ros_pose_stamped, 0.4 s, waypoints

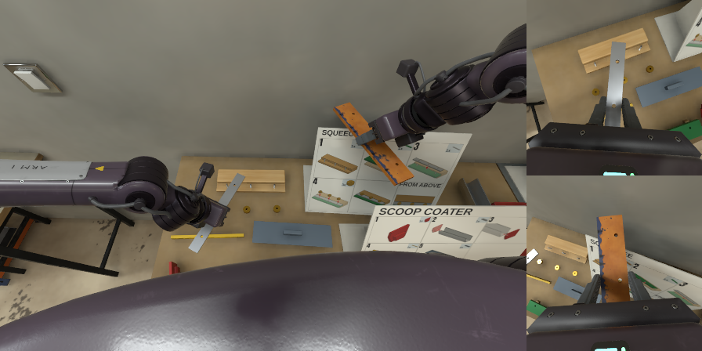R 431 -317 1163, 40 11 -91, 26 -97 0, 50. L 368 77 1003, 34 -24 -91, -57 -82 0, 27. Base. Head -8 60. Camera 121 -11 1585, 49 -7 -87, -14 -99 0
right_pose: {position: {x: 0.4309, y: -0.3166, z: 1.1626}, orientation: {x: -0.968, y: -0.129, z: -0.213, w: 0.029}}
right_gripper: {position: 0.0496}
left_pose: {position: {x: 0.3684, y: 0.0772, z: 1.0029}, orientation: {x: 0.931, y: -0.294, z: 0.205, w: 0.065}}
left_gripper: {position: 0.0273}
base: {forward: 0.0000, left: 0.0000, turn_left: 0.000}
head: {pan: -0.142, tilt: 1.048}

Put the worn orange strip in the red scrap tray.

right_pose: {position: {x: 0.4315, y: -0.3138, z: 1.1633}, orientation: {x: -0.968, y: -0.129, z: -0.213, w: 0.028}}
right_gripper: {position: 0.0364}
left_pose: {position: {x: 0.3691, y: 0.0795, z: 1.0027}, orientation: {x: 0.931, y: -0.293, z: 0.205, w: 0.066}}
left_gripper: {position: 0.0155}
base: {forward: -0.0035, left: -0.0062, turn_left: -0.020}
head: {pan: -0.144, tilt: 1.047}
